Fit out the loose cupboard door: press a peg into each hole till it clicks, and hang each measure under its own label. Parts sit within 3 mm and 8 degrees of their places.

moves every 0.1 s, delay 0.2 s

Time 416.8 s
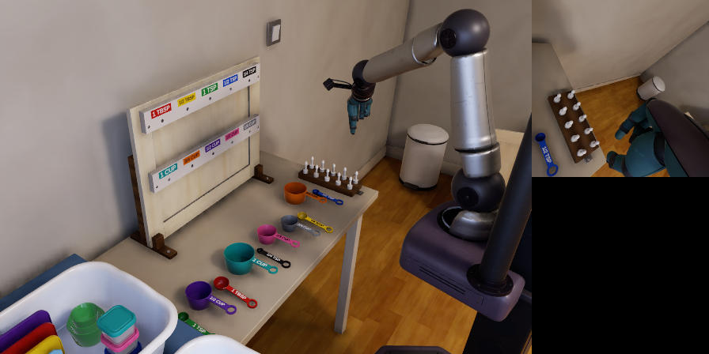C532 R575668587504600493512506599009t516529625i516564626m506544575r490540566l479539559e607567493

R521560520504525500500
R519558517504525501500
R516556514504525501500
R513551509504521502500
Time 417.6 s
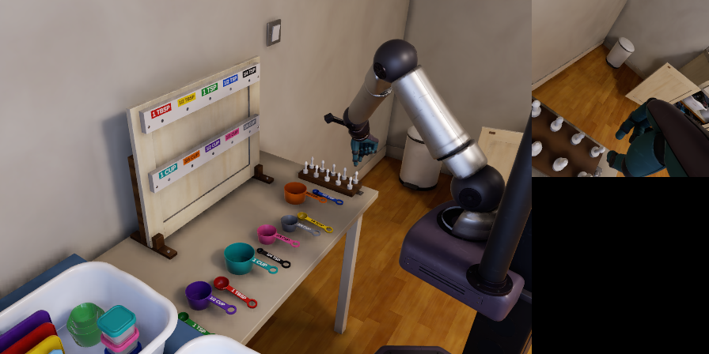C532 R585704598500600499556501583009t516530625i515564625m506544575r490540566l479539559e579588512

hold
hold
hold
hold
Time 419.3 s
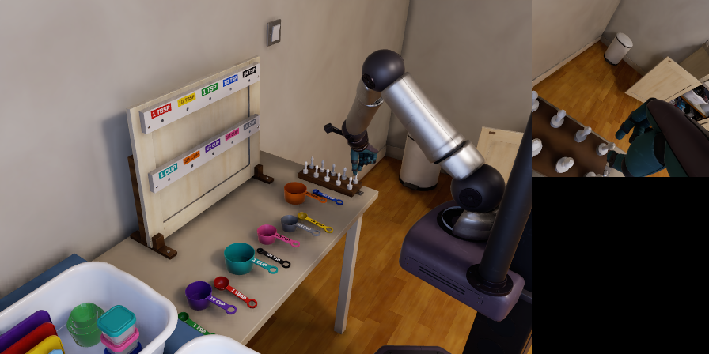C532 R586713598500600500558501581009t516530625i515564625m506544575r490540566l479539559e572595515

hold
hold
hold
hold
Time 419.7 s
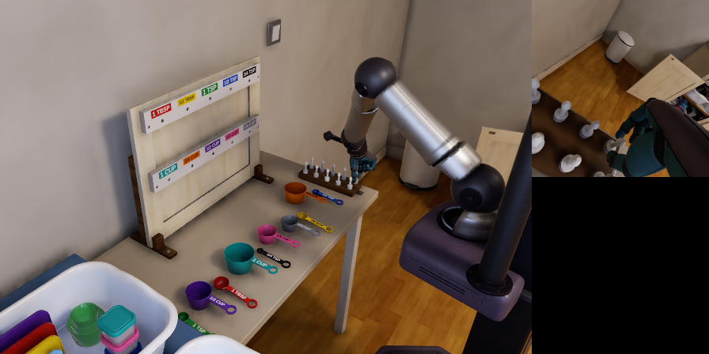C532 R586719598500600500558500581009t516530625i515564625m506544575r490540566l479539559e570600517

Rt499506500i500496500
hold
Rt500506500i501495500
Rt500506500i500495500
Rt500505500i500495500
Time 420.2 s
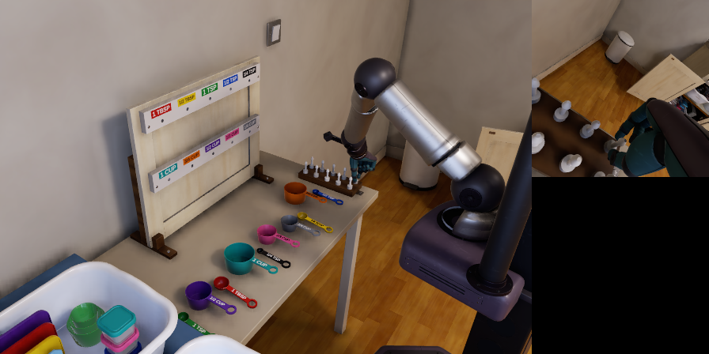C532 R586720598500600500558500581003t515534625i515561625m506544575r490540566l479539559e569600517

Rt500505500i501495500
R501497500t500501499
R501486500t501507498i501496499m500500499
R500472499501500500500t501511496i501492496m500500497r500500497l500500498
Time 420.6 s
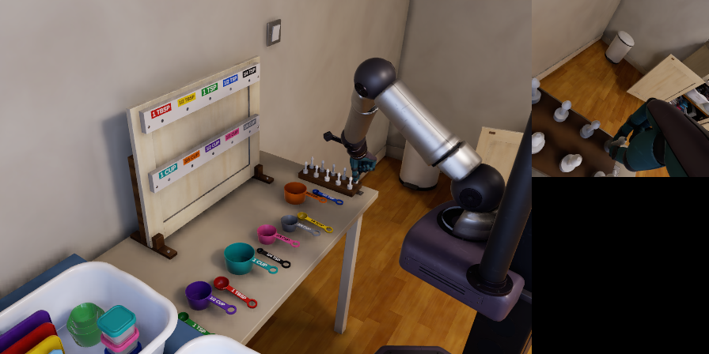C532 R586719598500600500558500581000t515538625i516556626m506544575r490540566l479539559e569600517

R500459499503500503500t501513496i501490496
R498454498505500507500m500500497r500500497l501500497
R495457496508499512500m500500497r500500497
R490463494511499517500i502489496m500500497l501501498
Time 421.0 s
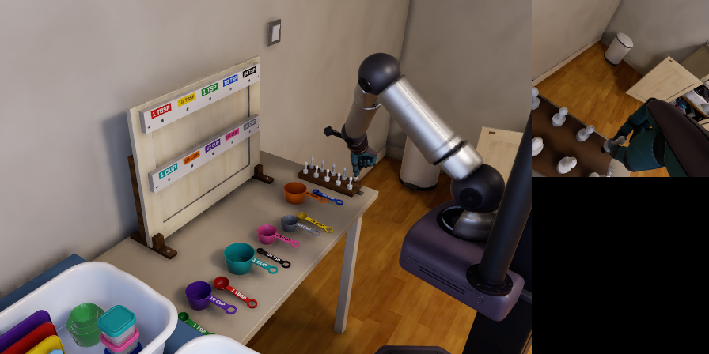C532 R586713598499600501558500581000t515540624i516556625m506544572r490540564l479539558e572596514

R485469492513499520500m500500497r500500497l500500498
R479473490514499522500
R474476488514499522500t501509497i501491497m500500497r500501497l500500498
R470478487515499522500t501506498i501494498m500500497l500501498
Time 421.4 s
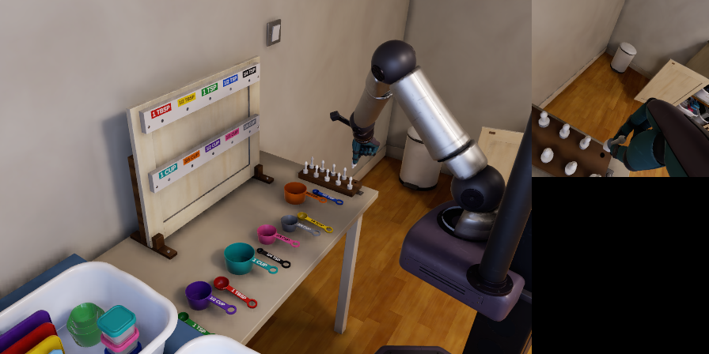C532 R582701597484598511557500582000t515540624i516556625m506544569r490540561l479540555e576586506

R465480486515500523500t501505499i501495499l500501499
R461481485515500523500m501500500r500501501e470513461
R458482484515500523500m500500501l500500501
R455483483515500522500m500500502
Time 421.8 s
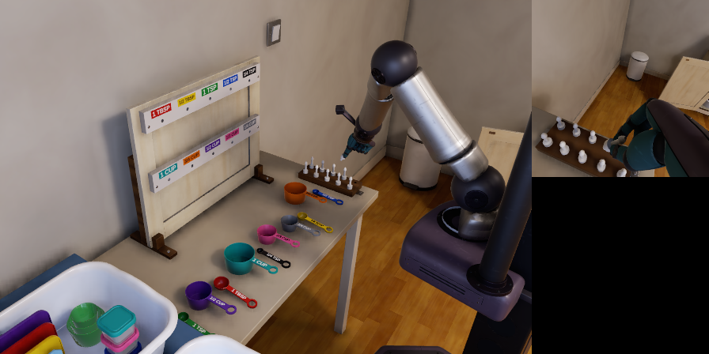C532 R572693594461589525556501583000t515540625i516556626m506544566r490541558l479540553e573585496

R452484483515501523500
R451485484516501523500
R450486484516501523500
R449487485516501522500e466549452
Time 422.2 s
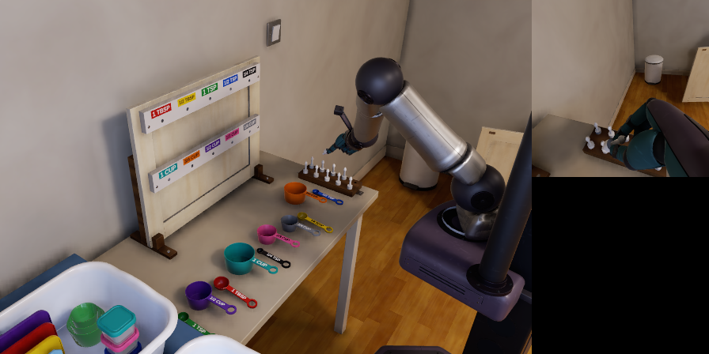C532 R557687590442572539557501582000t515539625i516556626m507544567r490542559l478540554e562591483

R448488486516501522500i501494498r500500501l501500501e468555451
R449489488516502522500e471563451
R450491491516502522500t502506498i501493498e474569454
R451492494516502522500m500500499r499500499
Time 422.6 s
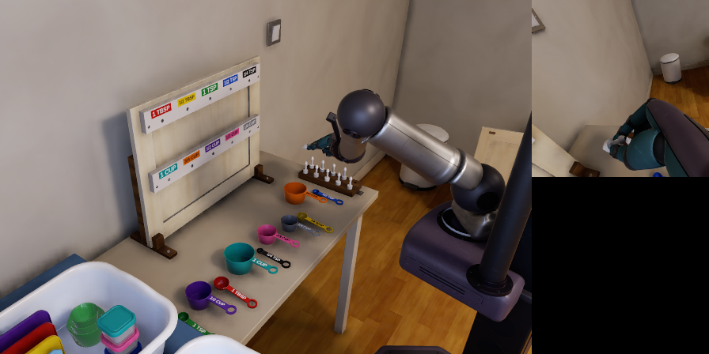C532 R541682585428548550557501582000t515539625i516556626m507544567r490542559l479540554e552605469

R452494498516502522500l500500499
R454496502516503521500
R458498508513502518500
R464500511510502513500e495565493
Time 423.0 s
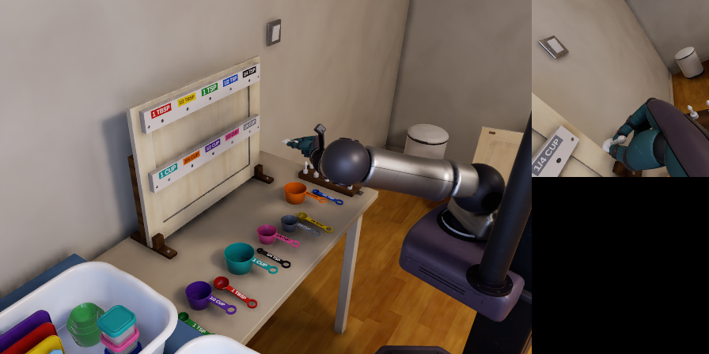C532 R524679584421521558559500581000t515539625i516556626m507544567r490541560l479540554e544627455

R476500510t501508497i501493497m500500499e497541500
Rr500501499e499523501
R496499503501500502500
Rt501505499i501495499
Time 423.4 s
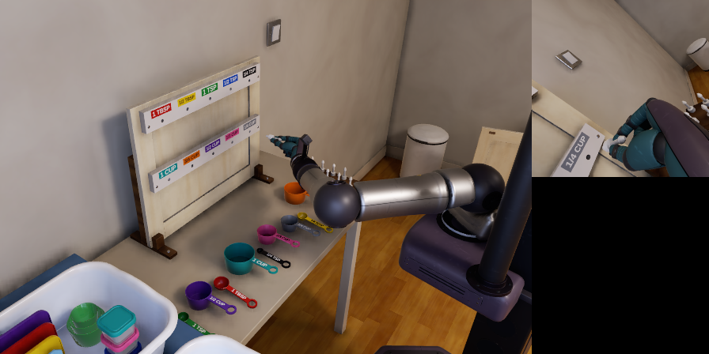C532 R512678587421501561561499579000t515539625i516555626m507544566r490541559l478540554e542648452

Rm500500501r500500501
Rl500500501
Ri500494498
hold
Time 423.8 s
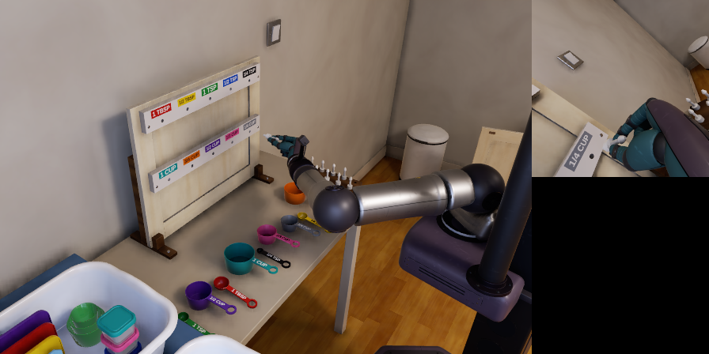C532 R511678587421500561561500579000t515539625i517556626m507544566r490542559l479540553e542650452

R502499500
hold
hold
R496500504
R490501507e499509506
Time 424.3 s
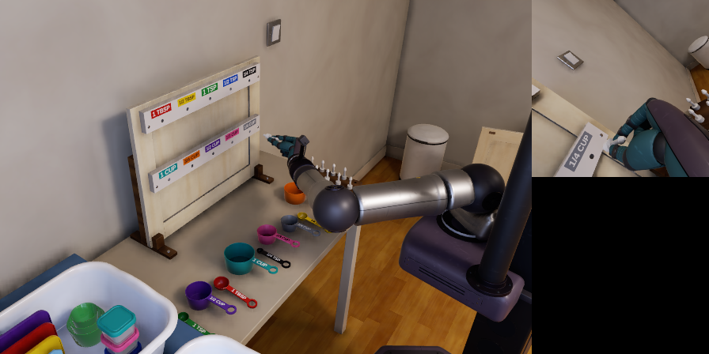C532 R511678587421500561561500579000t515539625i516555626m507544567r490542560l478540554e542650452

R483502512e498514510
R480502514499500500500e498515511
R480502514e498514512
R482500513e498509512
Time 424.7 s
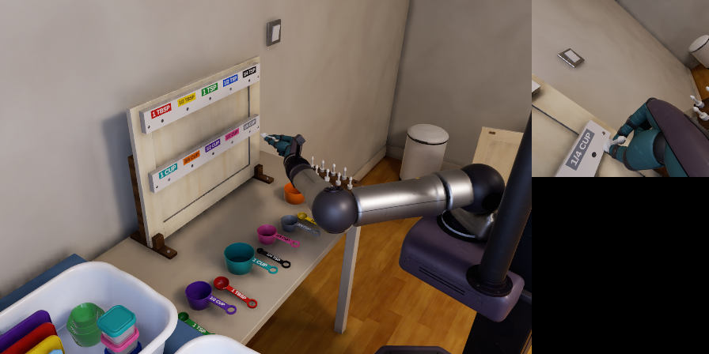C532 R507678590421499561561500579000t515539625i516555626m507544567r490542560l478540554e541652454

R484500511
R487499510
R489499509
R491499508
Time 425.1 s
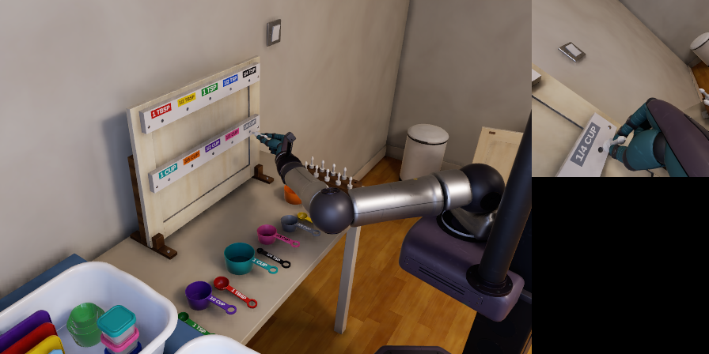C532 R501679594421500561561500579000t515539625i516555626m507544567r490542560l478540554e541655457

R492499507
R493499506
R491498507t501507498i501494498m500500501
R491498508t501508497i501493497m499500500
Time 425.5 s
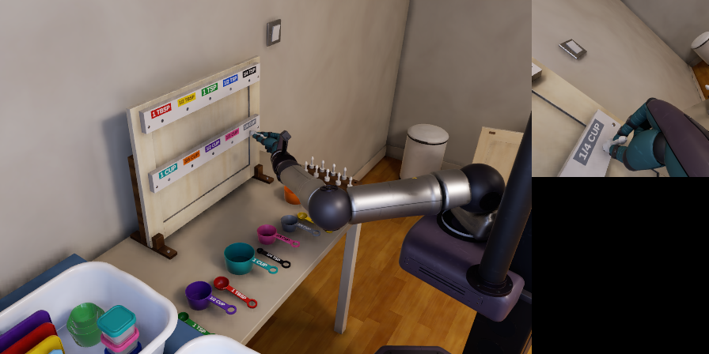C532 R498679596421500561561500579000t515539625i516555626m507544567r490542560l478540554e540655461

R490498508t502509497i501492497m500500499r500500499l501500499
R489497509t503509497i501491496m500500497r500501498l501501498
R489497508t503511497i502490497r500501497
Rm500500497l500501498
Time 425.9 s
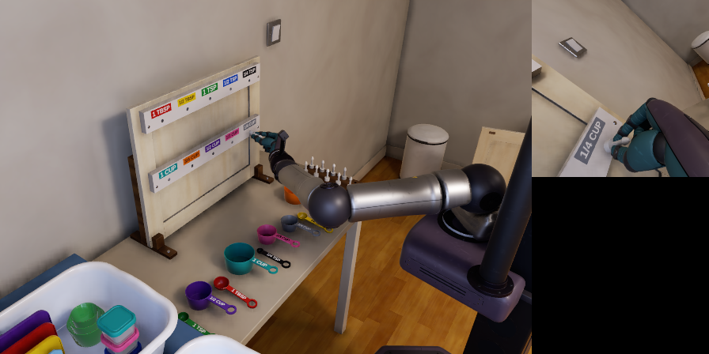C532 R497679597421500561561500579000t513540624i516555625m506544567r490542559l478541554e540655462

R495499505m500501498e500501502
R499500501r500500499
R502500500
R503499499
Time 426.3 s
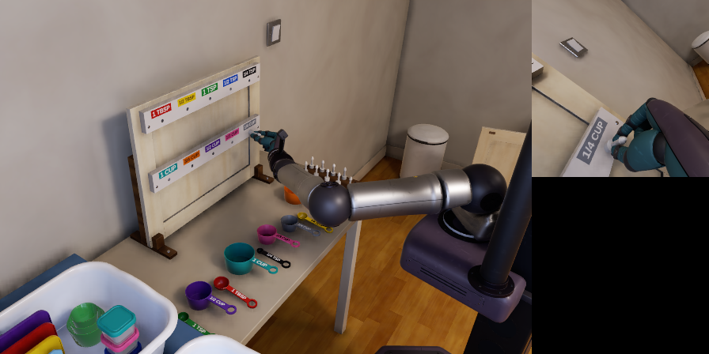C532 R496678597421500561561500579000t513540624i517555625m506545563r490543557l478542552e540655463

R503499499
hold
hold
Rt502509497i501492497
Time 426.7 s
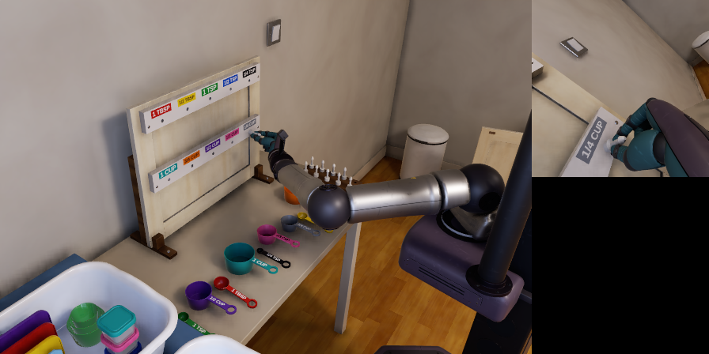C532 R496679597421500561561500579000t514540624i517555626m506545563r490543556l478542551e540656462

Rt501506498i500495498
Rt501505498i500496498m500499502r500500501l501499501
Rm500499503r500499502l501499502
Rm500499503r500499503
R503499500t501503500i501498500m500500501r500500501
R504499499t500500501i500500501m500500498r500501498l500501499
R505499498t500498500i500502500r500500498
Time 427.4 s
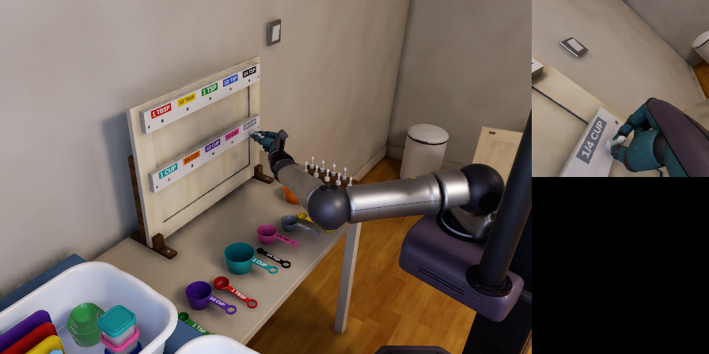C532 R496679597421500561561500579000t513540624i516555625m506544566r490542558l479541553e540656462

R506499497t500496499i499504499r500500498
R513499492t501490499i499509499m500500502r500499502l500499501
R523499484t502490499i499507500r500499504l500500503e504504479
R534499478498500497500t501494500m500499507l500498505e505493473
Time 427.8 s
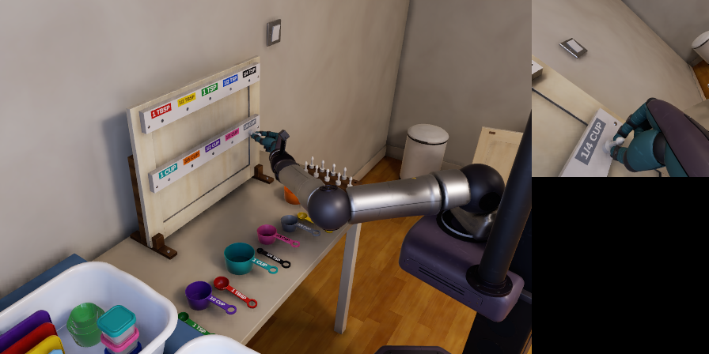C532 R497678597421500561561500579000t513537625i516557625m507544564r490542557l478542552e540656461

R542498476495501492500m500500505l500499503
R545499478491502486500m500501504r500500502
R544500483488502482500t501501500m500500502l500500502
R544502487485502480500m500499503r500500502
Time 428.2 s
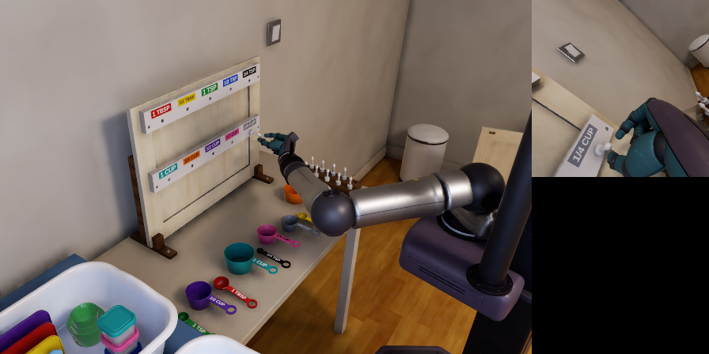C532 R506678591421503561561500579010t514529624i515564625m507543570r490541561l478540556e541654454

R544503491484502479500m500500503r500500502
R545505494484502478500r500500502l501500501
R547506496484501478500r500500502
R549506499484501478500
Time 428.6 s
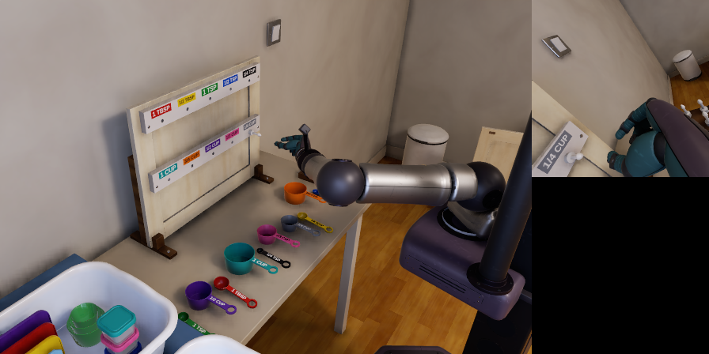C532 R519680586426527561563498578009t515529624i515564625m507543573r490541563l478540558e543631454

R550507500483501479500r500499501l500499501
R552508502483501479500r500499501
R552510503483501479500
R553510505483500479500
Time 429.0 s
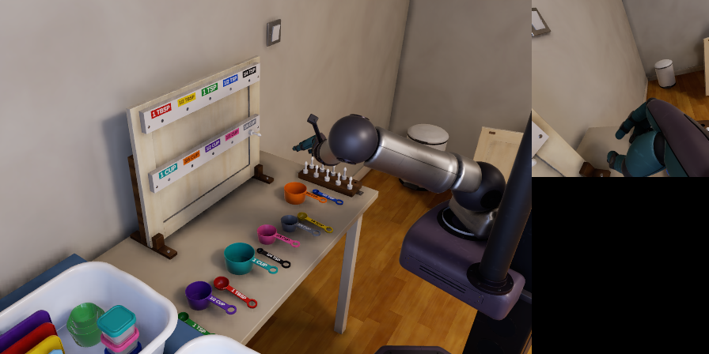C532 R534683585436554555564497577009t515529624i515564625m507544574r490541565l479539559e549610461

R552512505483500479500
R551513506483499480500
R549515506483499480500
R547516507482499480500
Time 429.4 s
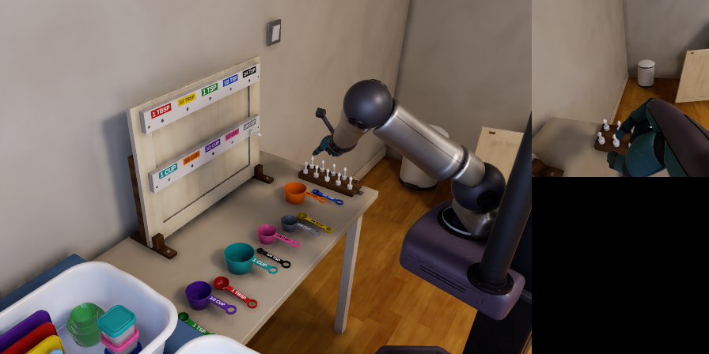C532 R551687586451576543563497577009t515529624i515564625m507544574r490540566l478539560e557596472

R543517507482499479500
R539519507482498479500
R535522506483498479500
R530526506483498480500
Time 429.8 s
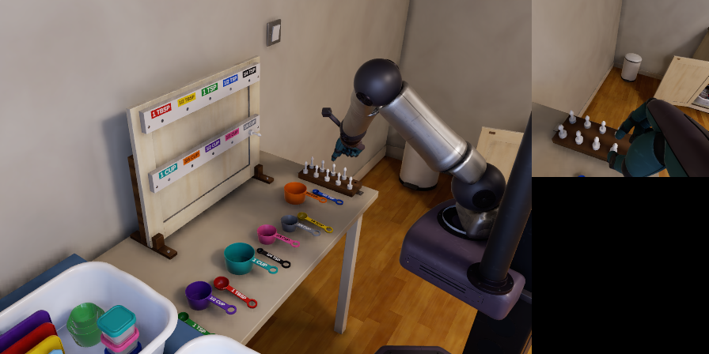C532 R566693588470591527562498578009t515529624i515564625m507544574r490540566l478539560e563590484

R524532505484497481500e497519532
R517536504486498484500
R510539502491498489500
R505540501
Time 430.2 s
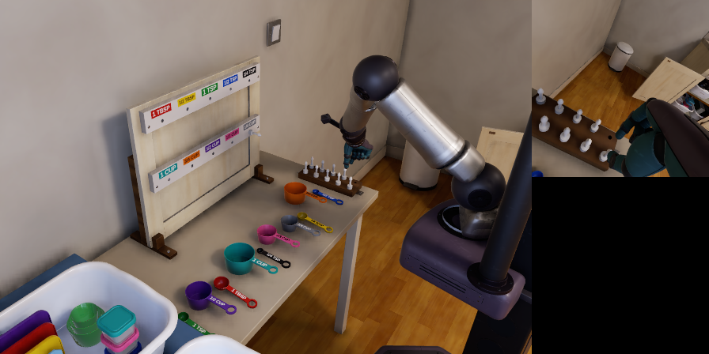C532 R577701589490599508560499580009t515529624i515564625m507544574r490540566l478539560e563592494

R502541500
R501534500
R501522499
hold
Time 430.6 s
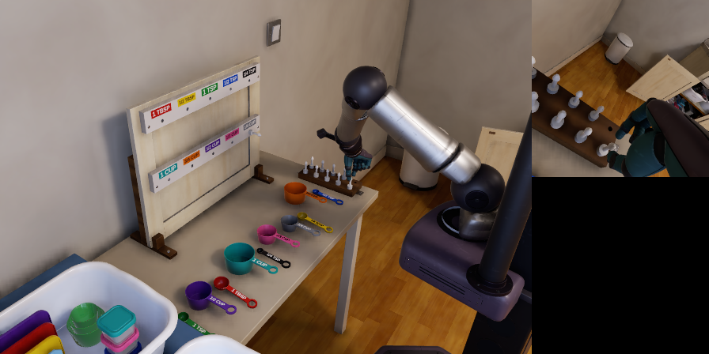C532 R579714589500600500558500581009t515529624i515564625m507544574r490540566l478539560e560601501

hold
hold
R501500500
hold
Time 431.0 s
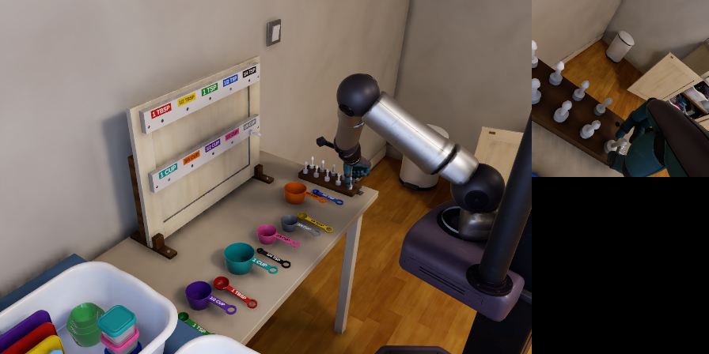C532 R579720589500600500558500581009t515529624i515564625m507544574r490540566l478539560e557605503

hold
Rt500504500i500496500
hold
Rt500504500i501495500
Rt500504500i501495500
Rt500504500i501495500
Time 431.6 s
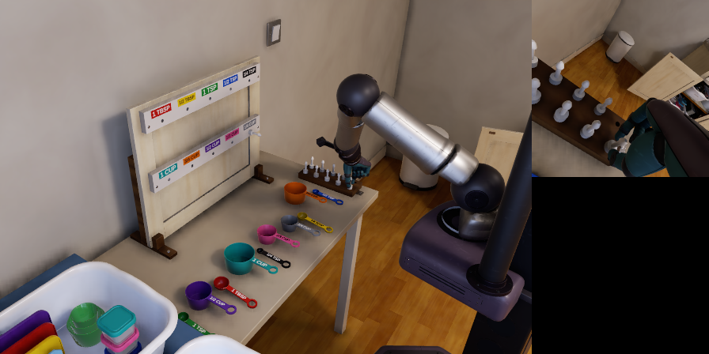C532 R579720589500600500558500581004t515533624i515561625m507544574r490540566l478539560e557605503

Rt500504500i500495500
Rt500504500i500495500
Rt500501500i500497500
Rt500505498i501495498m500500499r500500499l500500499
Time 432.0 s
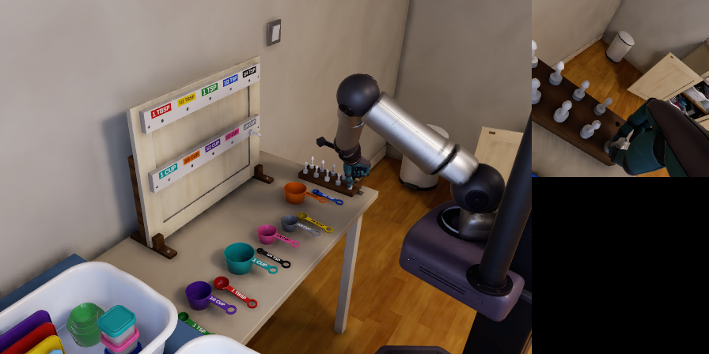C532 R579720589500600500558500581000t515536624i516556626m507544574r490540566l478539560e557605503

R501500500t501509497i502491496m500500497r500500497l501500497
R501498500t501510496i502491496
R501485500t501511497i502490497m500500497r500500497l501501497
R501471500500500501500m500500497r500500497l501501497
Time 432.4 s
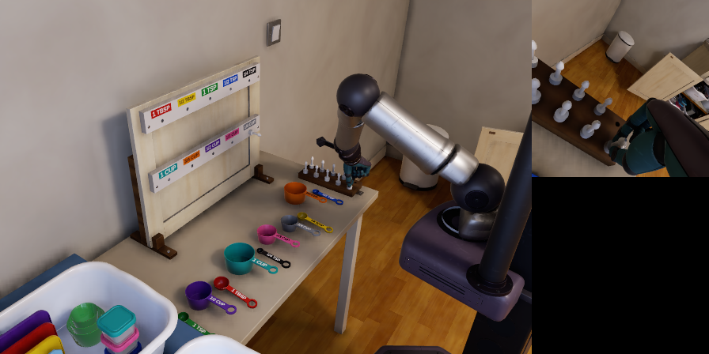C532 R579720589500600500558500581000t515537624i517554625m507544572r490540564l479539558e557605503

R500459499502500503500t501509497m500500497
R499454497504499507500t501509497i501490496m500500497r500500497l500500498
R494457494508498512500
R489462492511497517500m500500497r499501497l500500498
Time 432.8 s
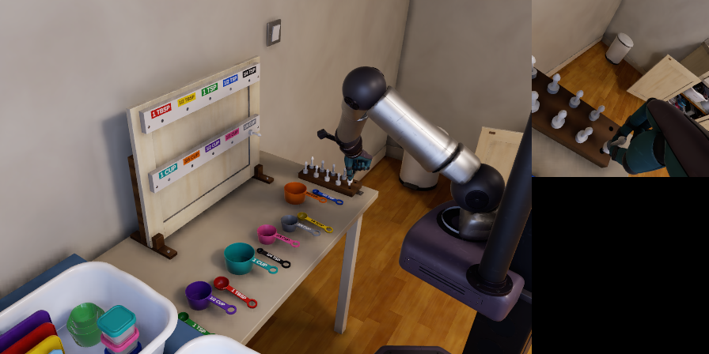C532 R579711589498600501558500581000t515538624i517554626m507544568r491540561l479540555e560600501

R483468488513497520500
R477472486514498522500m500500497l500501498
R471476483514498522500
R466478481515498523500m500501498r500501499l500501499
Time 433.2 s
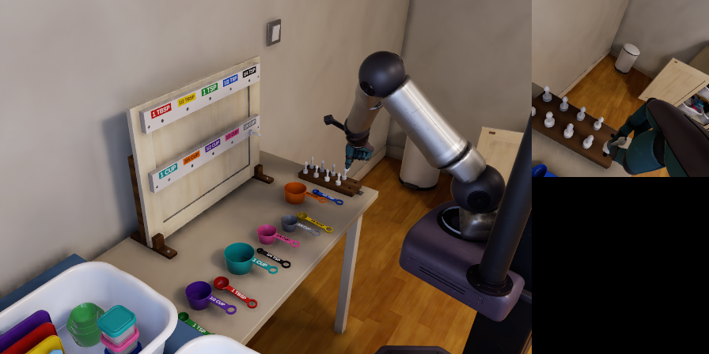C532 R575699587481597512556500583000t515538624i517554626m507544565r490541558l479540552e567589493

R462480479515498523500
R457481477515499523500
R454482476514500523500r500502499l500501499
R450484475514500523500e481516457
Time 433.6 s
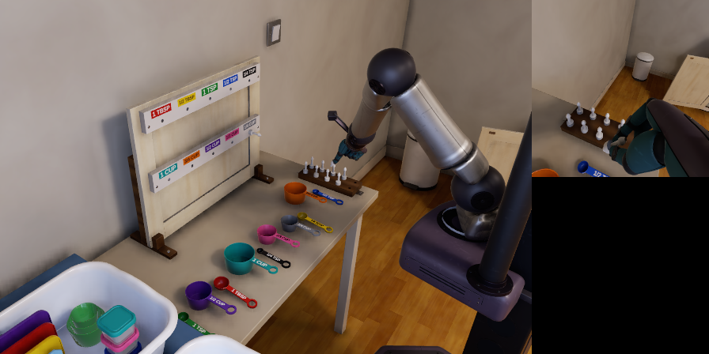C532 R563692582458587527554500584000t515538624i517554626m507545563r490541557l478541551e569585484

R448485475514500523500e477524453
R445486475515500523500e475532450
R444486476515501523500e474539447
R443487477515501523500e474547444
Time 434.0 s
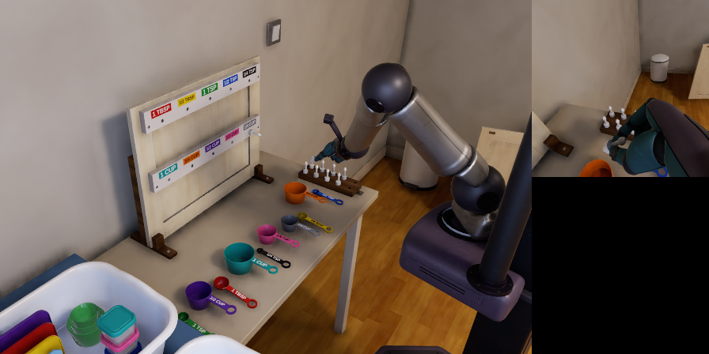C532 R546687575439569539554500584000t515538624i517554626m507545563r490543556l478542550e564589471

R443488478515502523500e475557443
R443490480515502523500e477566443
R445492484515503523500
R446493488515503523500
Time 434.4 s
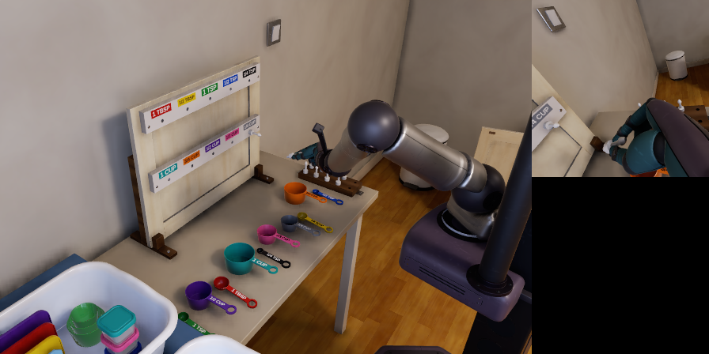C532 R527682568426545549555500583000t515538624i517554626m507545563r490543556l478542550e556602454

R448494493516504522500
R449496498515504521500
R455498505512503518500
R463500511509503513500
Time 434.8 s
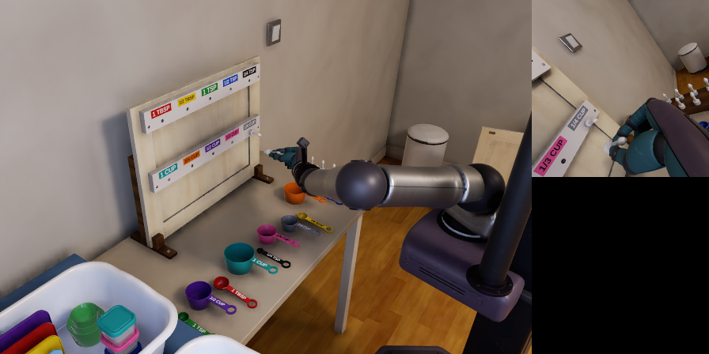C532 R510678565420517558559499581000t515538624i517554626m507545563r490543556l478542550e550626439

R477501511505502508500t502510497
R488500507
hold
hold
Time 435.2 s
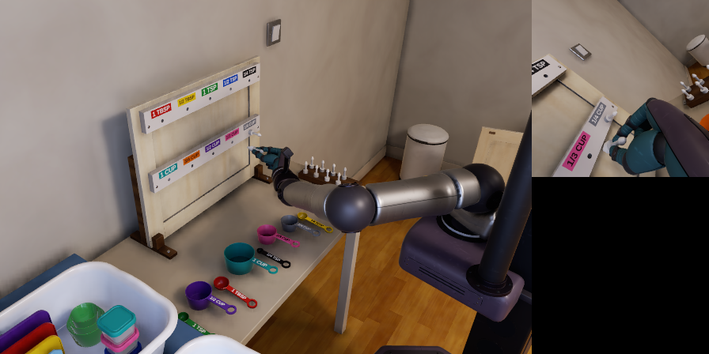C532 R498678568421501561561500579000t515538624i517554626m507545563r490543556l478542550e546640440

hold
hold
R496500504
R490500508500501500500
R484501512
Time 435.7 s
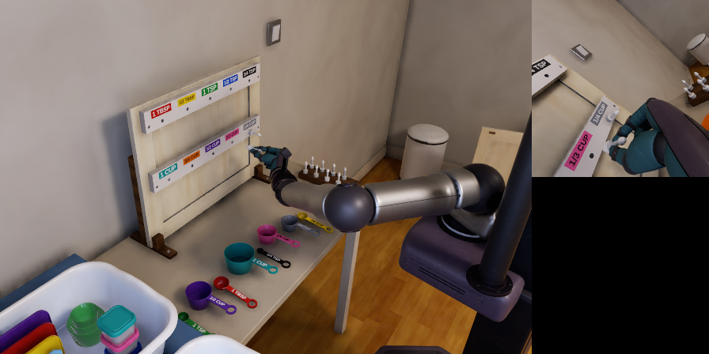C532 R497678568421500561561500579000t515538624i517554626m507545563r490543556l478542550e546641441

R480501515500502500500e493495522
R480500515e493498522
R481499514
R485499512
